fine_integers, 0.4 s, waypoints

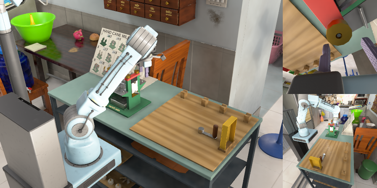R 556 55 188, 0 0 -100, 41 91 0, 57. Base. Camera -562 -893 955, 64 57 -52, 65 -76 -3
55616,5520,18766,6614,30674,28,5733,0,0,0

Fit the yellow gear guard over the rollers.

54638,-4249,19160,14742,27729,-71,5733,1,53,1
